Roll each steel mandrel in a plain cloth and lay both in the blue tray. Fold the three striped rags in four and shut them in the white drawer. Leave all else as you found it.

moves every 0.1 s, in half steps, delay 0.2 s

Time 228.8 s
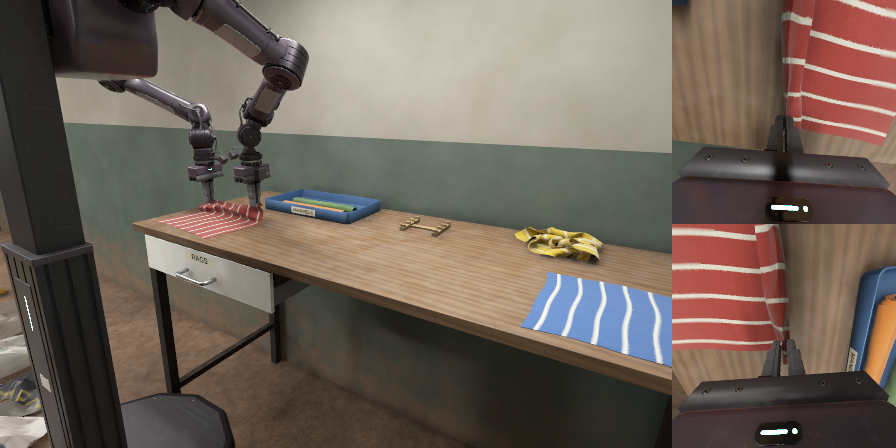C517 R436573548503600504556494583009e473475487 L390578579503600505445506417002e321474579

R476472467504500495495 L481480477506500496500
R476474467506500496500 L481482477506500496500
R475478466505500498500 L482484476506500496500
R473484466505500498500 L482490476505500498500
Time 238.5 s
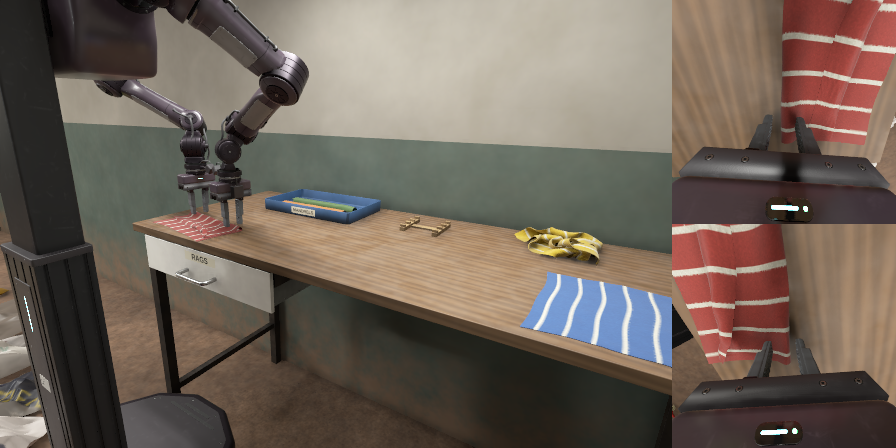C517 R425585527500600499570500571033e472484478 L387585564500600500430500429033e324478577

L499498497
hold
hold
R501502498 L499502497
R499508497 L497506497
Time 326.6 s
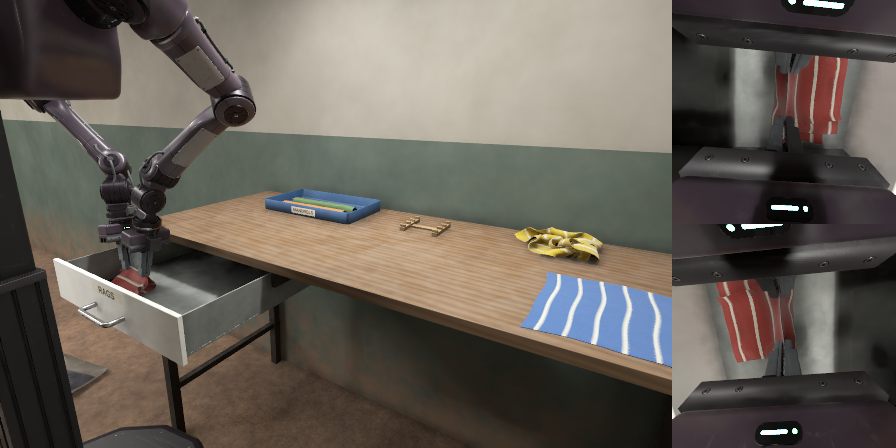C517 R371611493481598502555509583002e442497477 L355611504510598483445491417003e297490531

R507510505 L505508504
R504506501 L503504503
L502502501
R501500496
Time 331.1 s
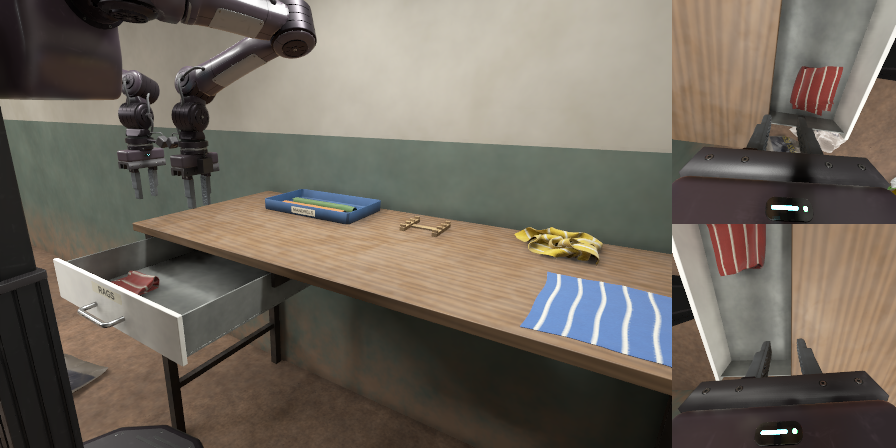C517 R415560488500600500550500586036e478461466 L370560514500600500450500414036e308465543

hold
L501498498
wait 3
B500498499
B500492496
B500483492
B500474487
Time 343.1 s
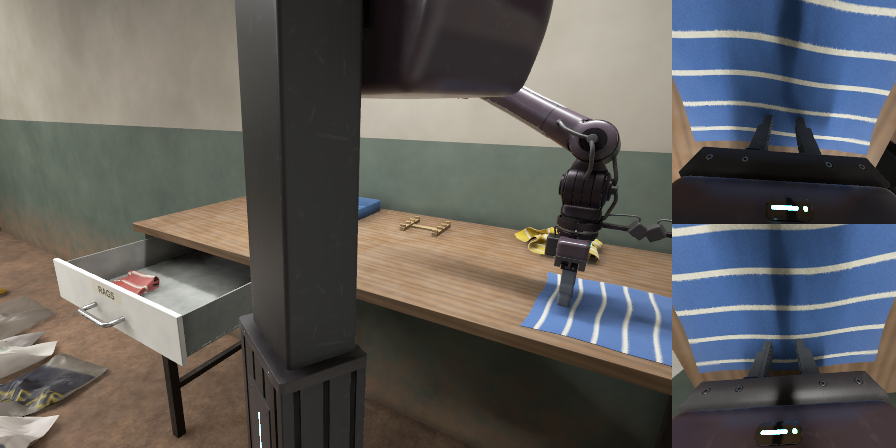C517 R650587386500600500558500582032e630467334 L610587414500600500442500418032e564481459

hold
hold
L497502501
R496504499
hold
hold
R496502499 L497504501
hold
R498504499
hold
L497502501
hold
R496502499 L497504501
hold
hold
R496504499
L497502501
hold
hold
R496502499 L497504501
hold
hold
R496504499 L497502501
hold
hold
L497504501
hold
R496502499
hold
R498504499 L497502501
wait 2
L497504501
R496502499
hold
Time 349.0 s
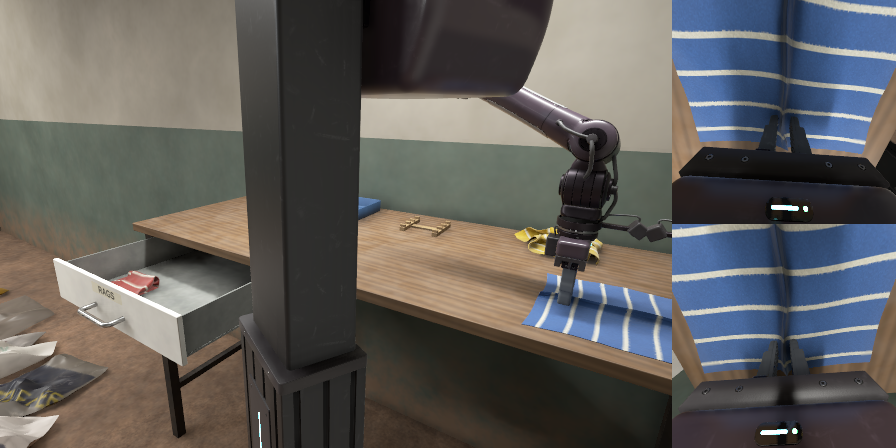C517 R650587386500600500558500582016e630467334 L610587414500600500442500418016e564481459

R496502499
hold
R498504499
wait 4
R496502499
hold
hold
R498504499
hold
hold
R498502499
hold
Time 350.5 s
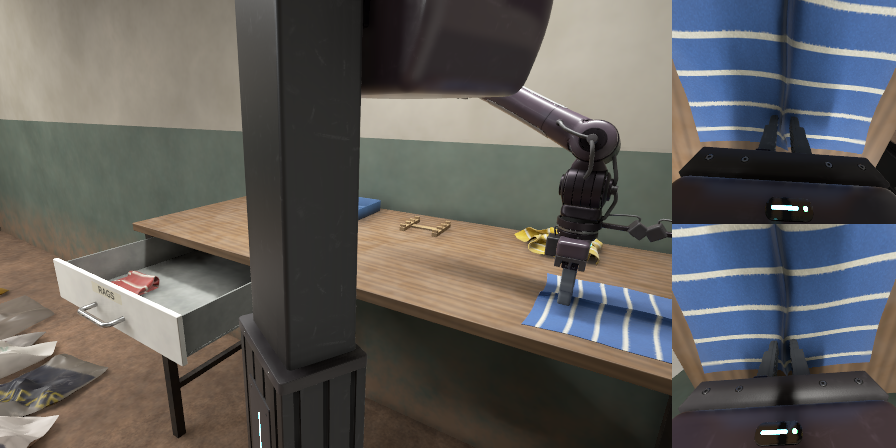C517 R650587386500600500558500582016e630467334 L610587414500600500442500418016e564481459

R498504499
hold
hold
R496502499
hold
R498504499
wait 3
R498502499
hold
hold
R498504499
hold
hold
R498502499
hold
hold
R498504499
hold
hold
R498502499
hold
hold
R498504499
hold
hold
R498502499
hold
hold
R498504499
R498504499500500500496 L497504501500500500496
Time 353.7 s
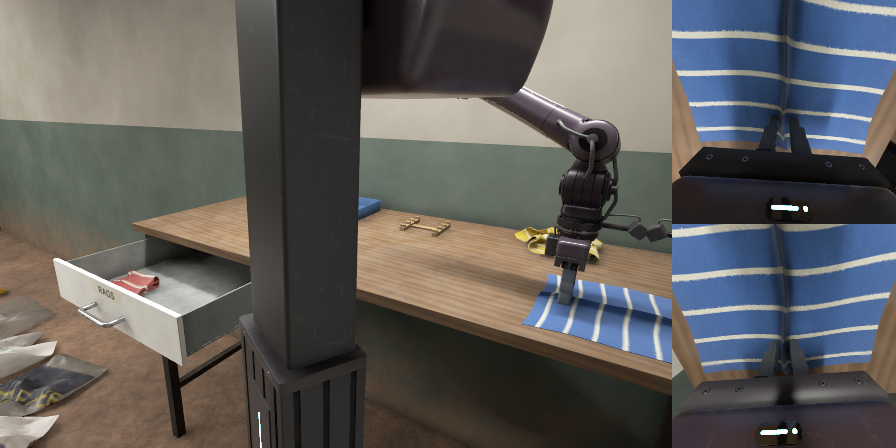C517 R650587386500600500558500582016e630467334 L610587414500600500442500418016e564481459

hold
R498502499 L497504501500500500496
hold
L497504503500500500497
R496504499
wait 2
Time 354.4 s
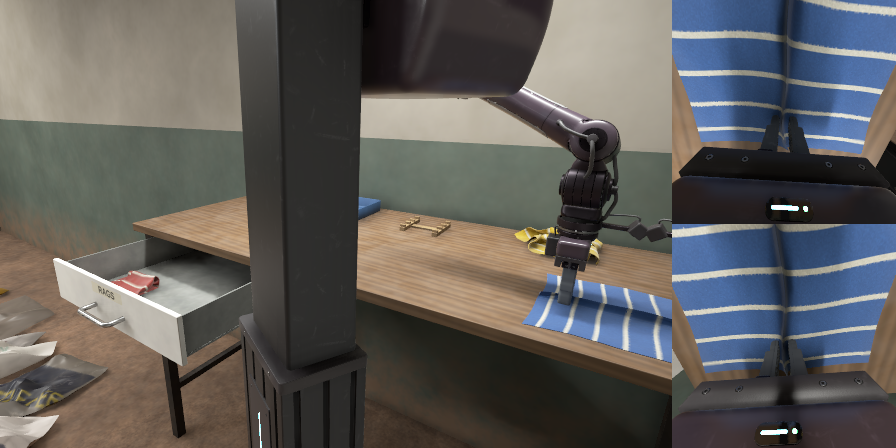C517 R650587386500600500558500582012e630467334 L610587414500600500442500418013e564481459

R496502499
hold
R498504499498500499497 L497504501500500500497
hold
L496504500500500500505
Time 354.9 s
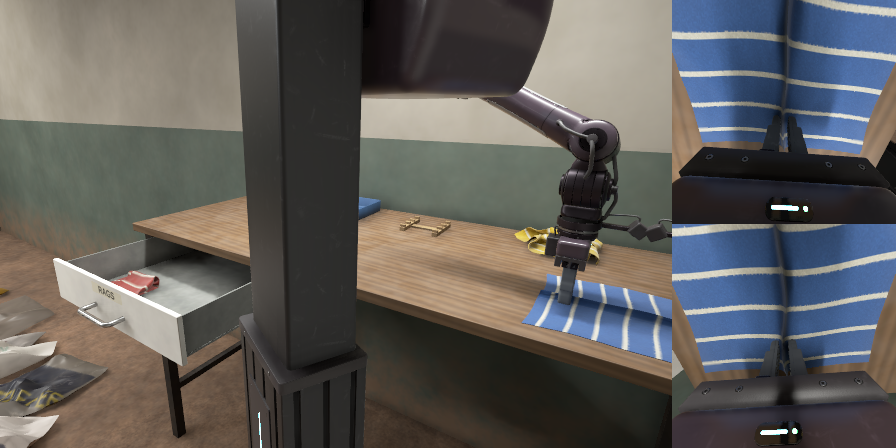C517 R650587386500600500558500582012e630467334 L610587414500600500442500418005e564481459

hold
hold
R496502499500500500497
hold
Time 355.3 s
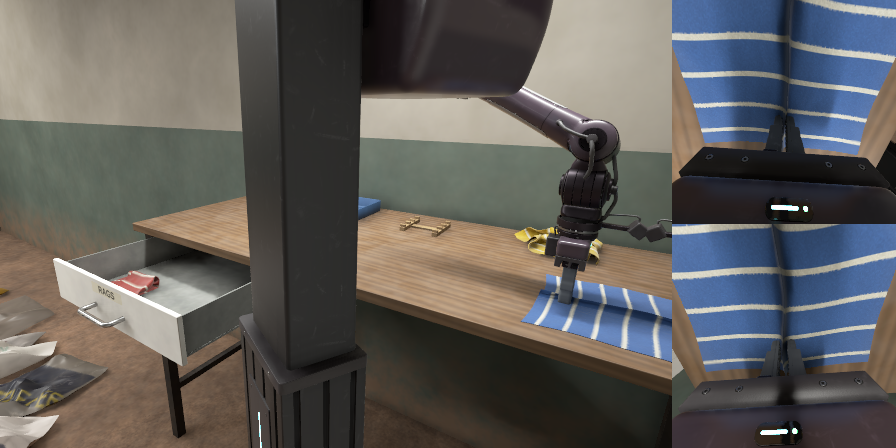C517 R650587386500600500558500582009e630467334 L610587414500600500442500418004e564481459

R496504499500500500506
L497504501500500500497
hold
hold
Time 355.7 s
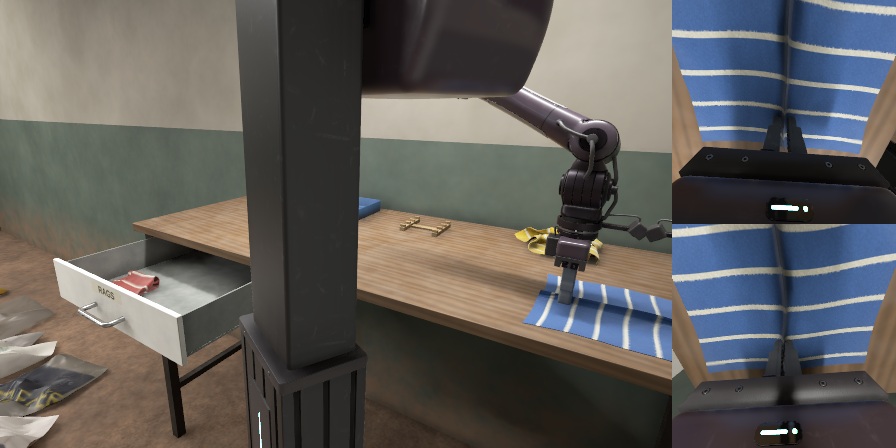C517 R650587386500600500558500582003e630467334 L610587414500600500442500418009e564481459

L496504500500500500509
hold
hold
hold
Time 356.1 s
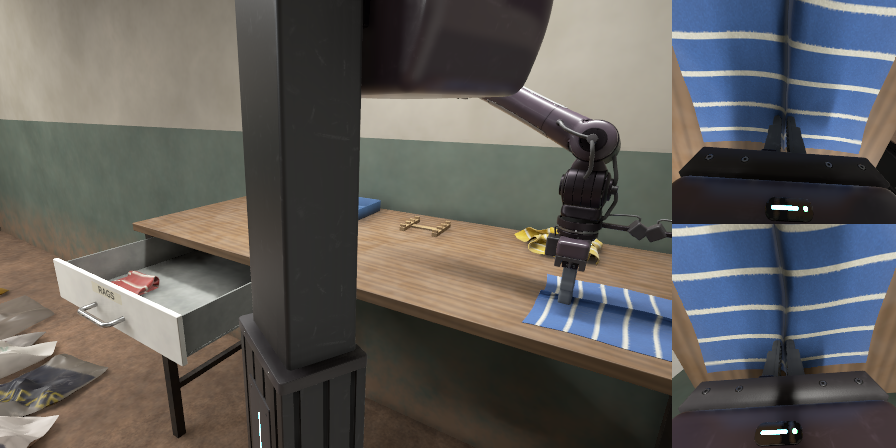C517 R650587386500600500558500582007e630467334 L610587414500600500442500418003e564481459

hold
hold
hold
R498504499500500500497 L497504503500500500497
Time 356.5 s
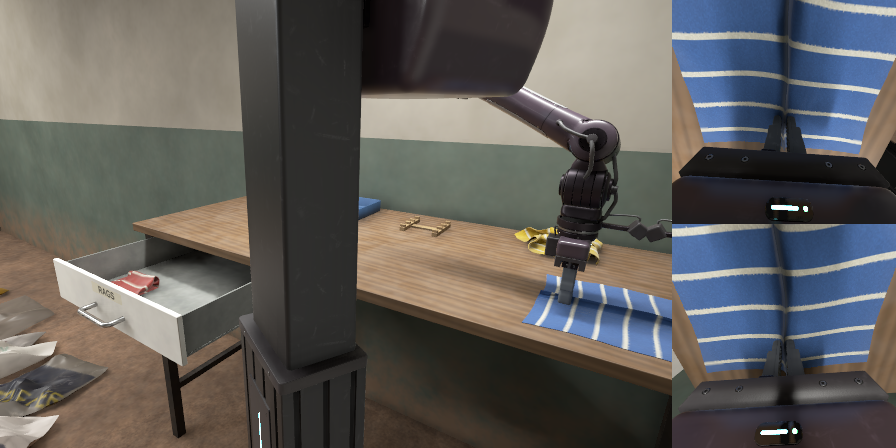C517 R650587386500600500558500582007e630467334 L610587414500600500442500418007e564481459

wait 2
R496504499500500500507
L497504501500500500505
hold
R496504499500500500495 L497504503500498500495
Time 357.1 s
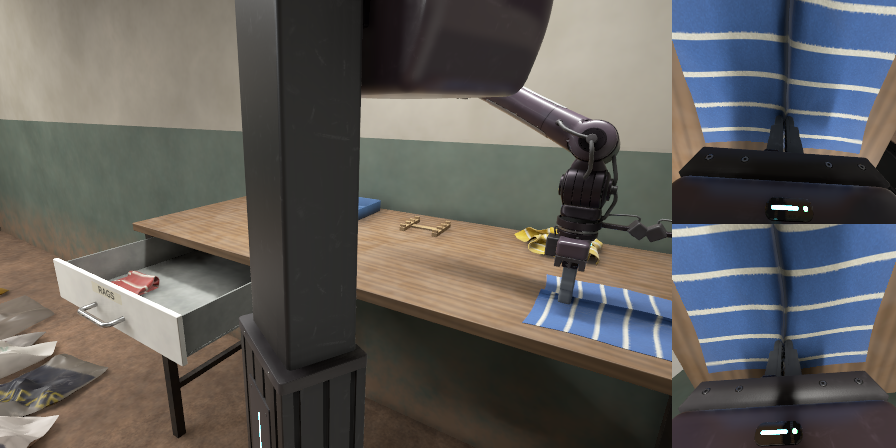C517 R650587386500600500558500582002e630467334 L610587414500600500442500418002e564481459

hold
L496504500500500500500
hold
hold
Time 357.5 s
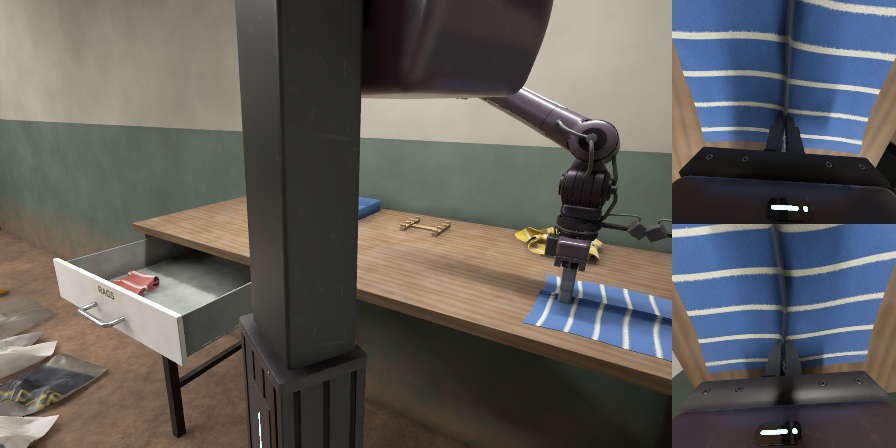C517 R650587386500600501558499582002e630467334 L610587414500600500443500418002e564481459

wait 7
R496502499 L497502501
R496500499 L497500501
R496494499 L496494500
R496488499498500499500 L495488502
R498480499 L497482503
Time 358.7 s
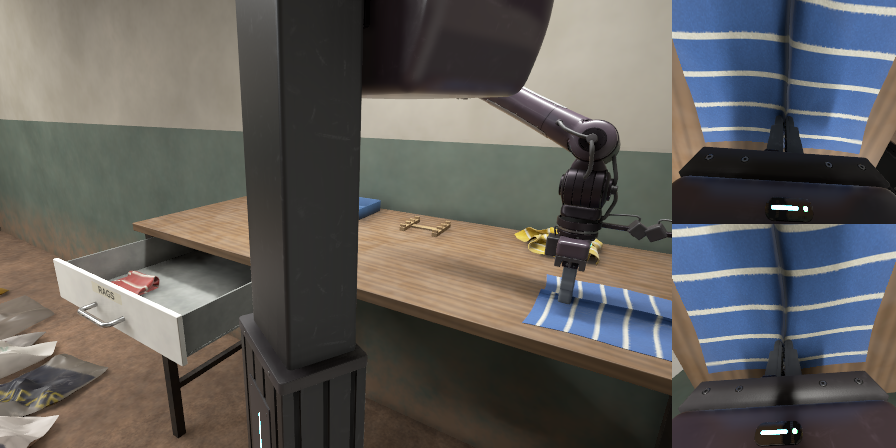C517 R650587386500600501558500582002e630467333 L610587414500600500443500418002e564481459

R496476500 L497476501
R496470500 L496472500500502500500
R496464500499502502500 L494466500
R492460499 L492460503
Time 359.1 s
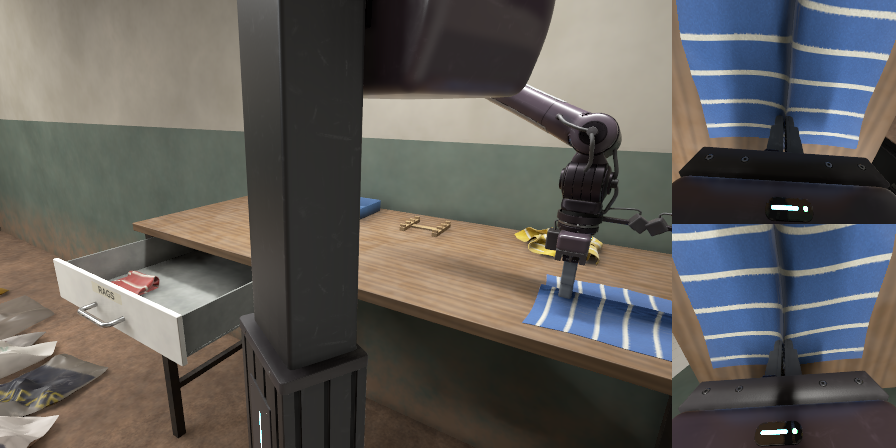C517 R649583386500600500558500582002e630464332 L610583414500600500442500418002e564479461

R492456499498502499500 L494454504502502501500
R491452501 L493452502
R491450501500502500500 L493454502500502500500
R490452498 L492454503
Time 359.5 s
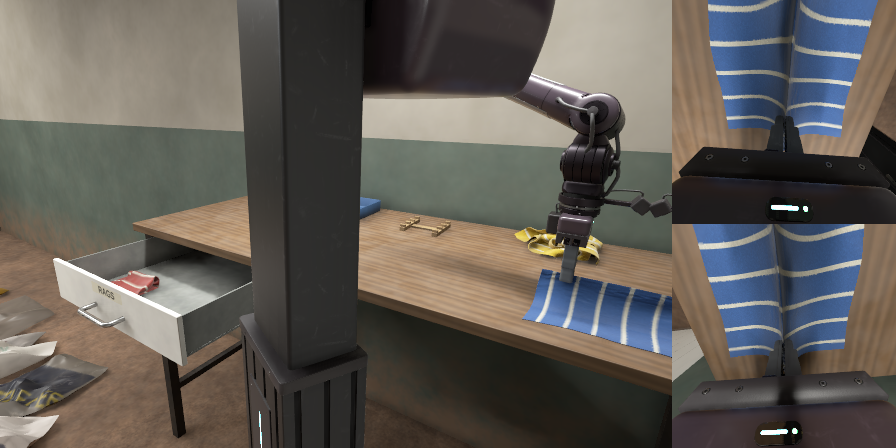C517 R649574386500600499559501581002e631459328 L609574414500600500441500419002e564475464

R491452501500502500500 L492452503500502500500e501470513
R489454500500504500500 L490454503500504500500e508460507
R485456500500504500500e500476496 L490456505500504500500e508454507
R477462499500506500500 L484462509499506502500e501456513
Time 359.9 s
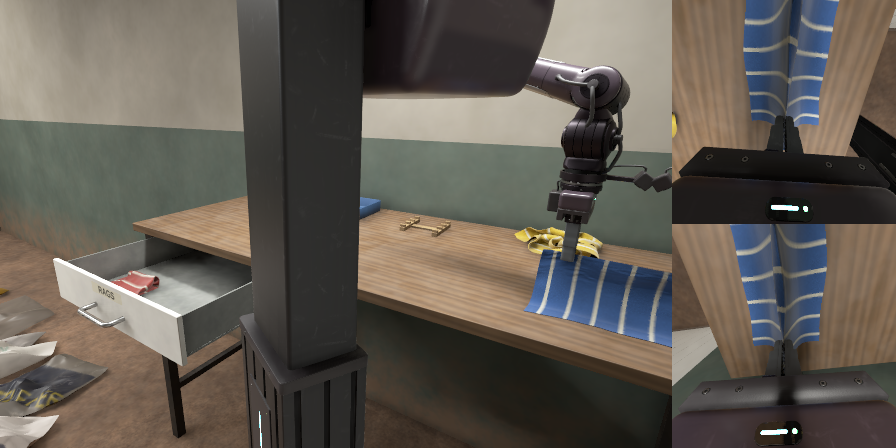C517 R647564386500600500560500580002e631454324 L608564415500600500440500420002e564468468

R468466500498510499500 L478466513499510502500e499456514
R459470501498512499500 L472470517500512500500e492464520
R454470501500512500500 L469472518500512500500
R451476500500514500500 L466476517500514500500
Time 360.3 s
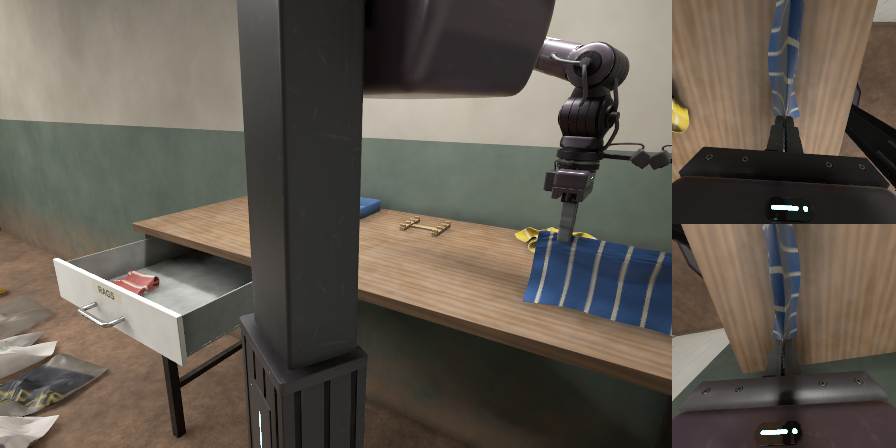C517 R642556385500600499565500576002e631450322 L605556417500600500435500424002e563458472

R448482501499516502500 L465482518500516500500
R443490503499516502500 L462490520500516500500
R440494504500514500500 L462494520500514500500
R439496506500514500500 L462498520500514500500
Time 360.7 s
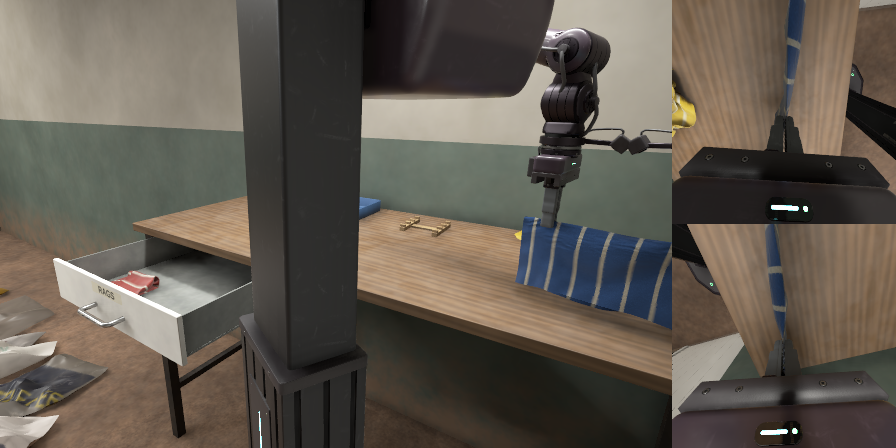C517 R631551386500600500573500569002e631450320 L598551421500600500427500431002e559456478

R439498506500516500500e503504514 L460498519500516500500
R438500504500516500500e503504520 L458500518500516500500
R436500505500516500500 L460500519500516500500
R437500503500516500500 L460500519499516502500
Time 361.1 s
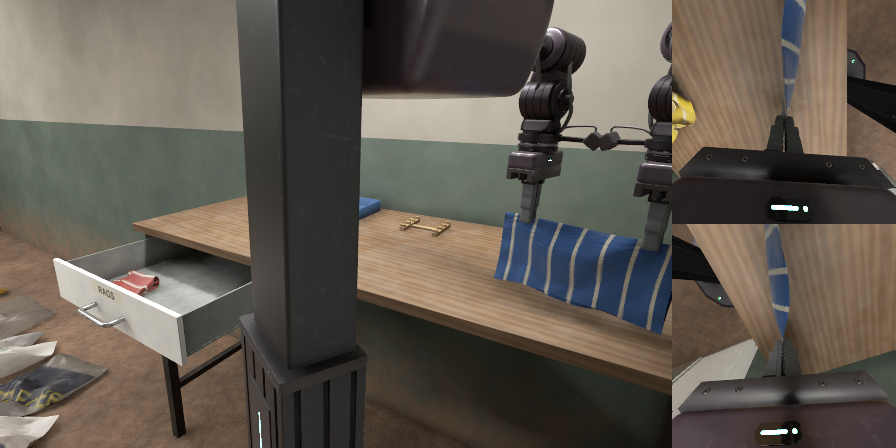C517 R619551387500600500580500560002e631451322 L590551425500600500420500440002e554454483

R438498504500514500500 L461498517499516502500
R438498506500514500500 L461500517500516500500
R439498506500516500500 L460498519500516500500
R438500504500516500500 L460498519500516500500
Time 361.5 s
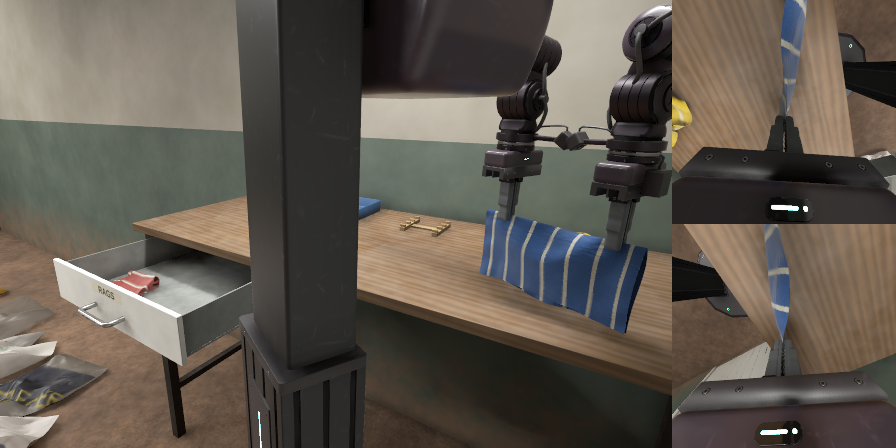C517 R605551388500600500587500550002e631453327 L581551429500600500413499451002e548454488

R438500504500516500500e500494543 L461500517502514501500
R441500503499514502500e498484549 L463500518502514501500
R449498504500512500500e498494542 L466498515500514500500e474490518
R461498502500510500500e497502529 L474498511500510500500
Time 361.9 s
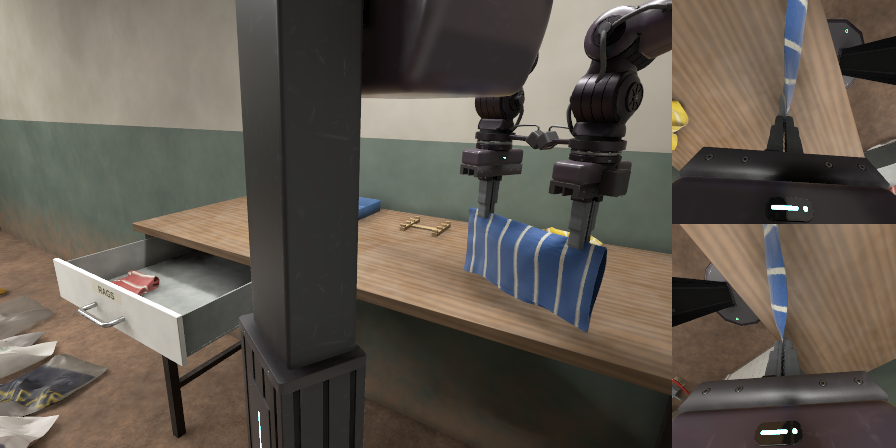C517 R592551389500600500592500539002e631453336 L573551433499600500408500461002e542453493

R474498501500508500500e497506518 L483498506500506500500
R488500497e500506504
Re500500500
R499500497
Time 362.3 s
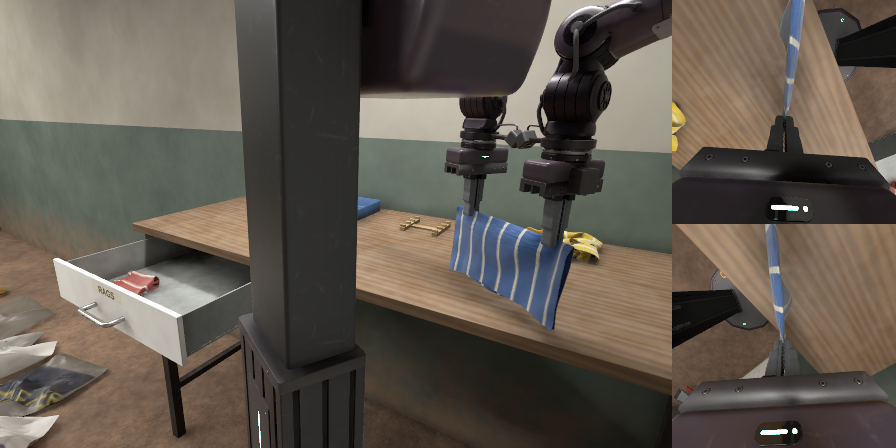C517 R584551389500600499595500533002e631454340 L568551435500600500406500467002e538452495

hold
hold
hold
R499498497
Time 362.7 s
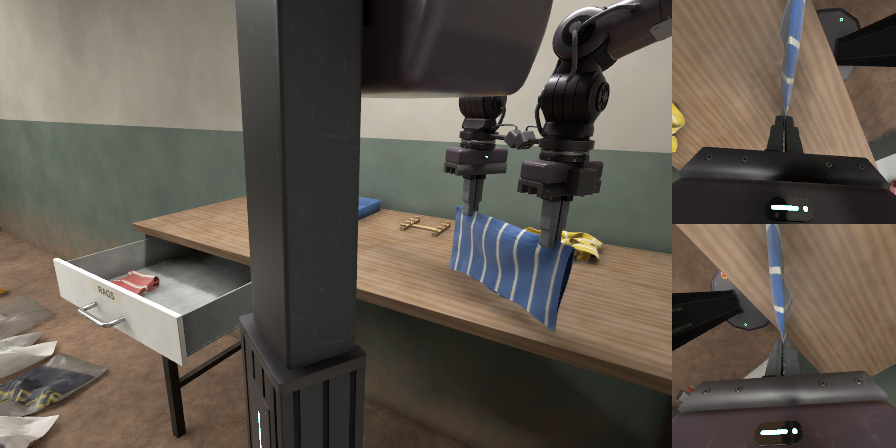C517 R584551389500600500595500533002e631454341 L569551435500600500406500467002e538452494

L499500497
hold
hold
R499500497
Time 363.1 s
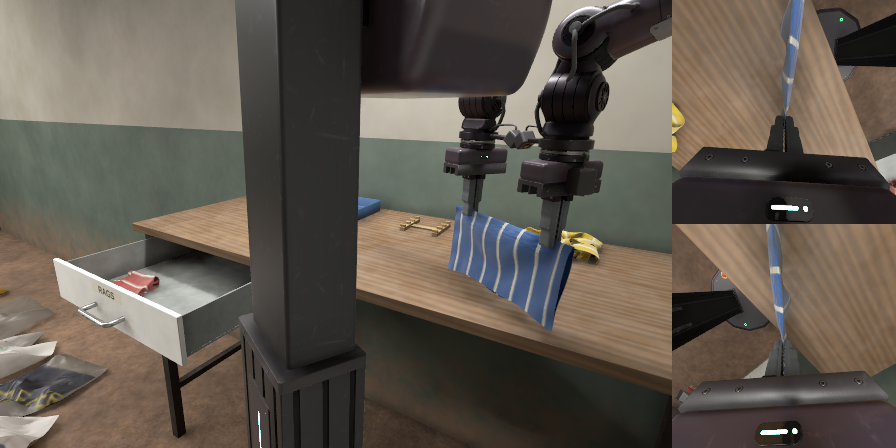C517 R584551389500600500594500533002e631454340 L569551435500600500406500467002e539452494

hold
hold
hold
hold
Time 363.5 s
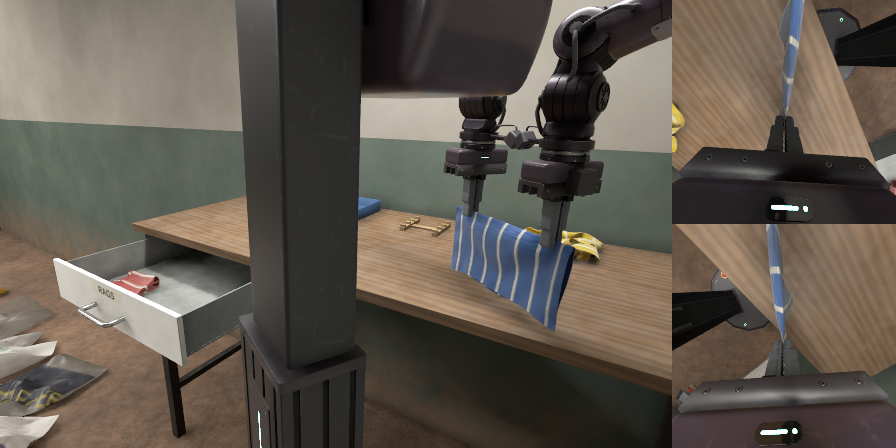C517 R585551389500600500594500533002e631454340 L569551435500600500406500467002e539452494

hold
hold
hold
B497503504
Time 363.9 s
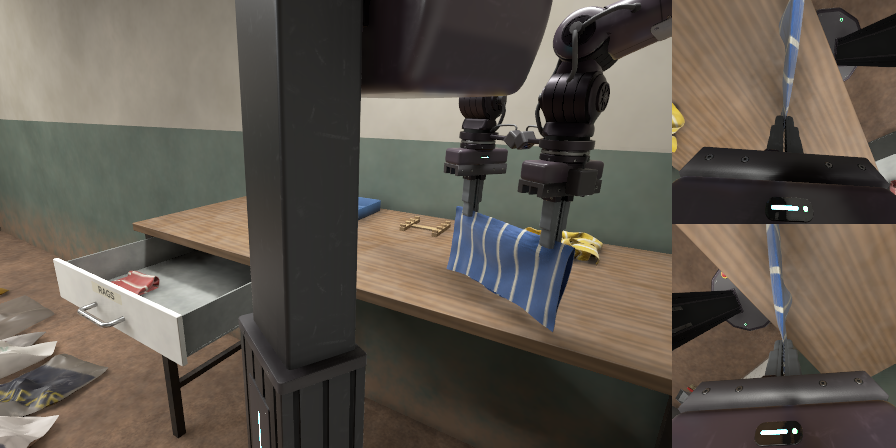C517 R585551389500600500594500533002e631454340 L569551435500600500406500467002e539452494

B490510513
B481518524
B472526534
B464532543
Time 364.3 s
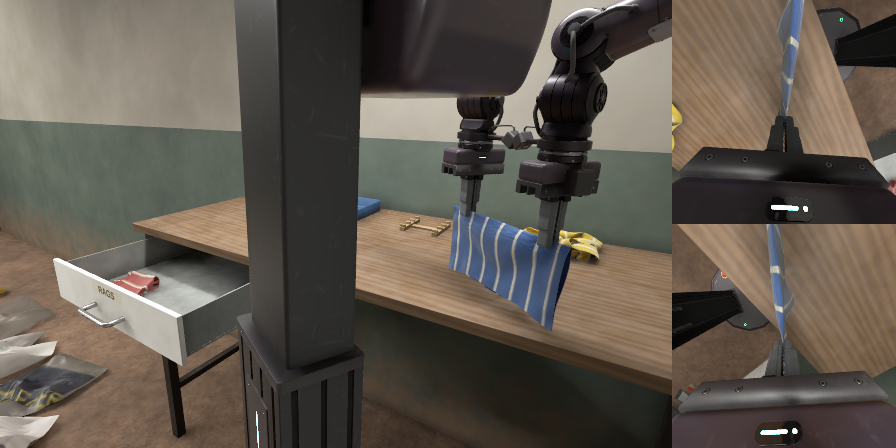C517 R582551391499600500594501535002e626454346 L565551437499600500406499465002e528452497

B458537551
B455540556
B453542558
B452541558
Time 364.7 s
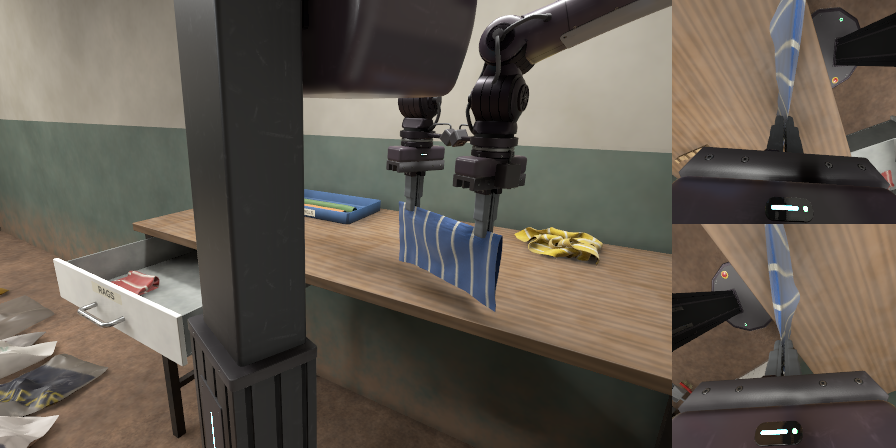C517 R555551406500600499588500548002e605454368 L531551448500600500412500452002e486452502

L501498496 B454540556
B458537551
B464532545
B471526537
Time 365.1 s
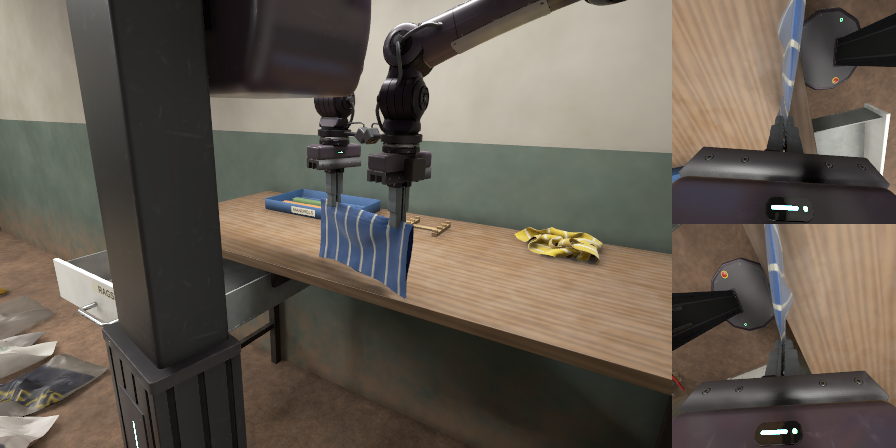C517 R521551417500600499578500562002e578454388 L491551455500600500422500438002e438452500

R508500497 B479519527
B487512516
B496505507
B501507505
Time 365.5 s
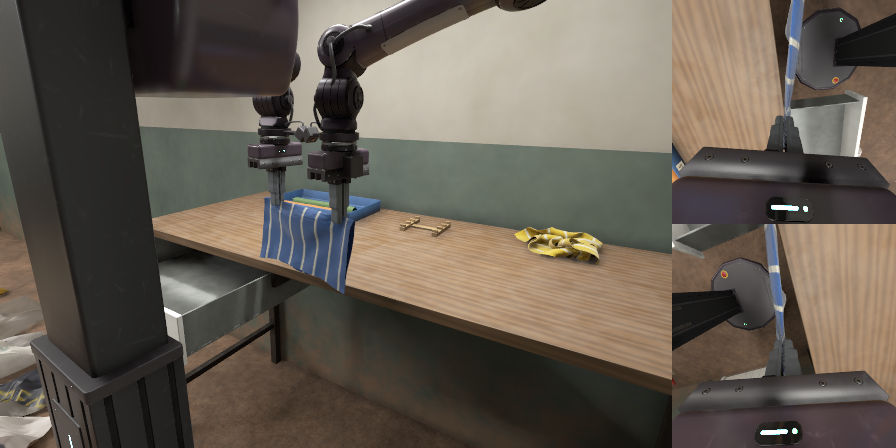C517 R502551421501600499572500570002e565454396 L468551456500600500428500430002e417452497

B503517511
B503529519
B504539527
B504547532
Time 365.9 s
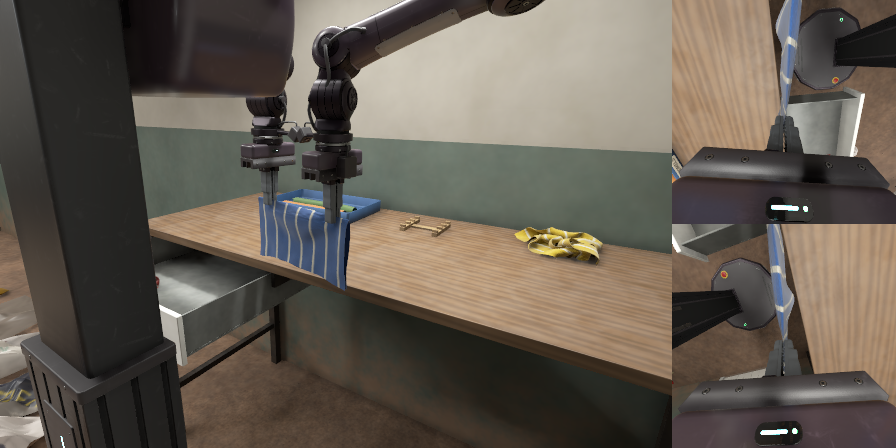C517 R498551425499600500570501572002e558454405 L463551458499600500431499428002e405452500

B504552536
B504555538
B504555538
B504554537
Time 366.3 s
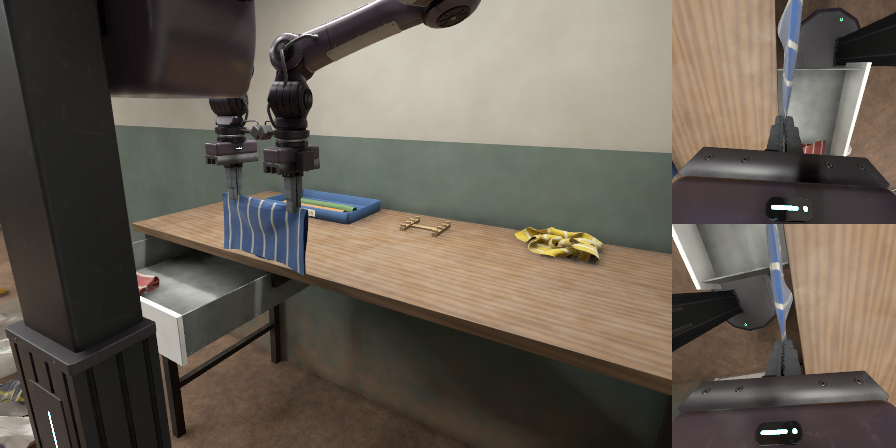C517 R473551444500600499562500579002e536454432 L435551474500600499439500421002e374452509

B504551536
B504545532
B503538527
B502529520
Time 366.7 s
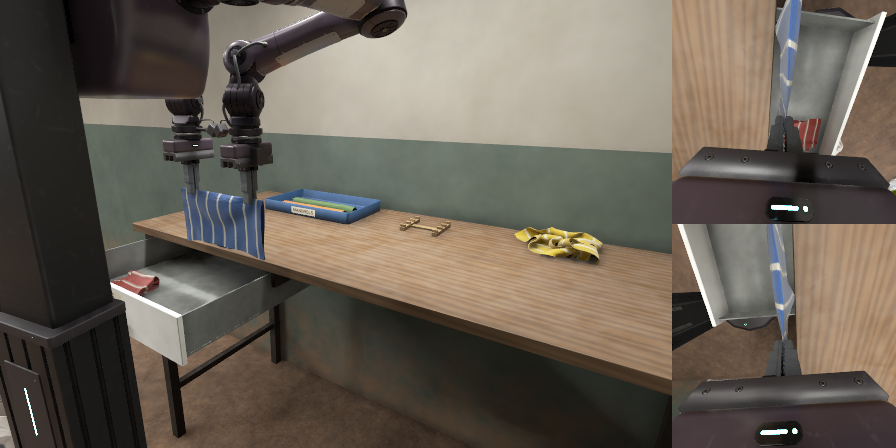C517 R448551462500600499552500585002e512454455 L406551487500600500448500415002e342452514

L509498495502500501500 B502518513
B501507505
hold
hold
